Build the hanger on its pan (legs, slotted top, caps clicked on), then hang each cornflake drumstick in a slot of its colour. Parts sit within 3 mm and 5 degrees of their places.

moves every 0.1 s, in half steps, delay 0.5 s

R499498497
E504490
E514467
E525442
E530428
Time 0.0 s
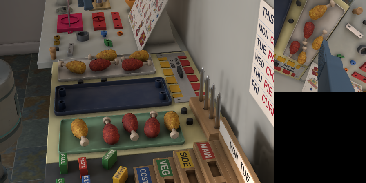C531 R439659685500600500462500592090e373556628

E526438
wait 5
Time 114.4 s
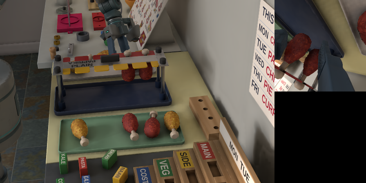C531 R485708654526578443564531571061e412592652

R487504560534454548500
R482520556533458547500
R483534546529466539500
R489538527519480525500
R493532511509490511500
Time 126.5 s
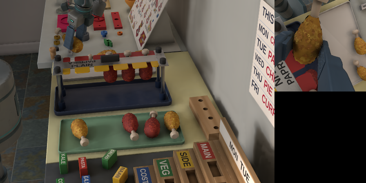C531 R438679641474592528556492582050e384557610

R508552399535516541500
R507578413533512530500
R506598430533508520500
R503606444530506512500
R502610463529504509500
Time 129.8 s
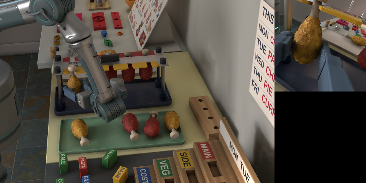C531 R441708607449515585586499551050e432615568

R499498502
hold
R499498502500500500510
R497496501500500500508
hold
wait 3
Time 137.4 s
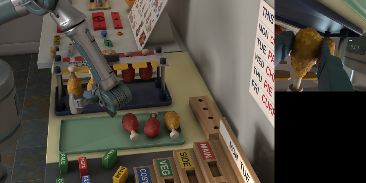C531 R449711594454544577414500448050e428606566

R489498538
R489498542
R493500535
R496502523
hold
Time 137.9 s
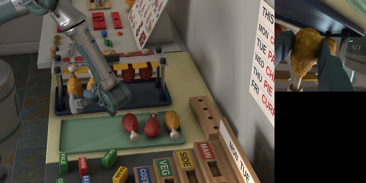C531 R449711595454544577414500449050e428605567

hold
R497496501
hold
R498498503498498499510
R497498501498498499508
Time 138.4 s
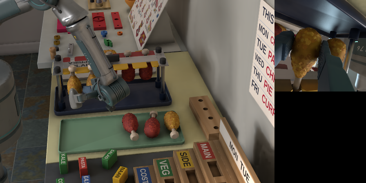C531 R448711604454544577414500449050e429604571

R497498501500500500500
hold
hold
hold
R496498500
R496496495
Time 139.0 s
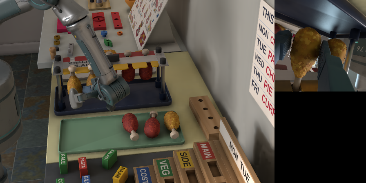C531 R448711604453544577415500448060e429603572

R505496480
R521496461498500499503
R540492440493500500500
R558484425484500504500
R576470426462504511500
R592460437444506514500
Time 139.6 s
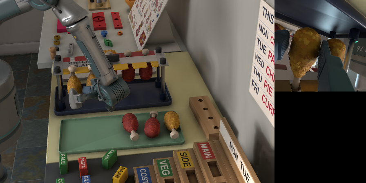C531 R447711603454544577414500448058e429604571

R608464453433514508500
R620480464430522498500
R628498470436526484500
R631512472445528474500
R630520468455526465500
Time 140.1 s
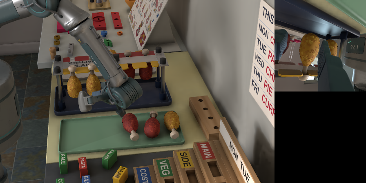C531 R460709588453552571414490450061e429607567

R627520462465520461500
R615520461476514460500
R594522465484510465500
R562526476489506475500
R533522488493504486500
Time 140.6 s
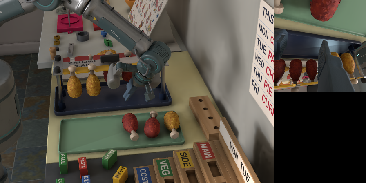C531 R490705577466585541406473478061e431606576

R512516499
R502502502498500496500
hold
hold
hold
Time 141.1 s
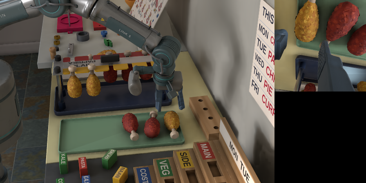C531 R517711568496597526400498493061e434612576

R498498500
R498502500
R496510500
R496526500
R496544500
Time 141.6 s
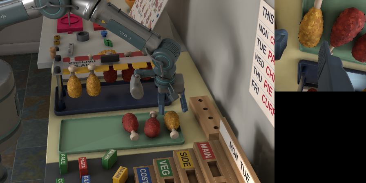C531 R518713568499597524400501494061e435613577

R498548500
R500536500
R500518502
R498504502500500500485
R498498502
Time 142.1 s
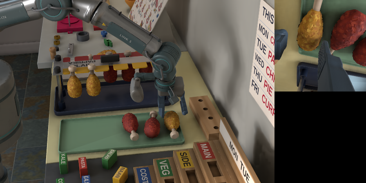C531 R518717568499597524400501494061e435614576

hold
hold
hold
hold
hold
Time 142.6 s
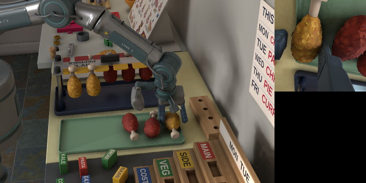C531 R519724568499597524400500493061e437620576

R498496502500500498494
hold
R498496502500500500500
hold
hold
hold
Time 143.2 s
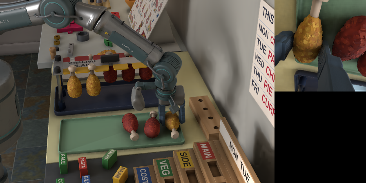C531 R519724568499597524400500493051e437620576

hold
hold
R496496500
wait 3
R496480502
R496464502500504502500
R490444507501516510500
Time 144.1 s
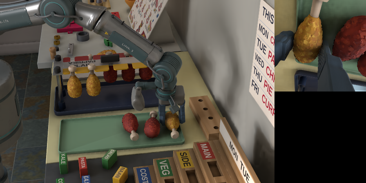C531 R519724568499597524400501493050e437620576

R483436515503532524500
R476444524502548536500
R470460528499558546500
R465474531497562549500
R466478530495562550500
R462480531493562552500
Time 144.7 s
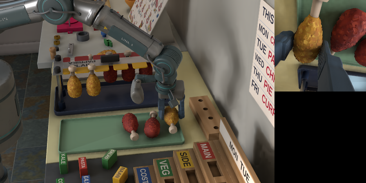C531 R518717568496597525400496501050e436617576

R459480536493560552500
R453482538492560553500
R449482543493560552500
R442482546497560554500
R436482551501560553500
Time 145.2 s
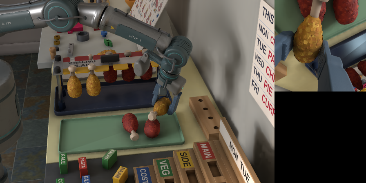C531 R511709575472591531423460550050e439624578

R433486551501560555500
R437488548501558556500
R444496542499554560500
R450502537497550563500
R456508533494546566500
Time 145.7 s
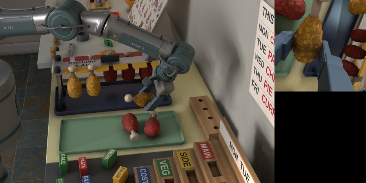C531 R499705586453575547484440579050e441631578

R459512527492542568500
R463514524492538569500
R467514522492532567500
R473510521494524552500
R482506517496514537500
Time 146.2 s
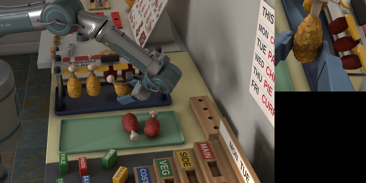C531 R485704596449550570551452571050e438626575

R490500509497506518500
hold
hold
R496498514
R495500530
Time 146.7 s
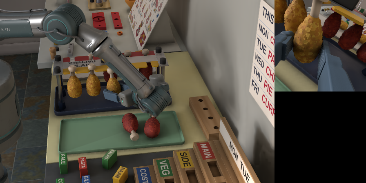C531 R478708602450527582585494553050e439632572

R495498542
R493498543
R495498534
R494502524
R494500513
